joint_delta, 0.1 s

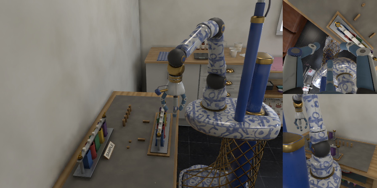R joints -62 13 -5 96 0 70 138, 294 364 1147, 2 1 -100, 15 -99 0, 59, tips 0 -38 147, 33 19 147, -33 19 147. Torso joints 590. Base. Camera 271 1263 1681, 17 -88 -45, -98 -17 -4

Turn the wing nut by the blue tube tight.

done
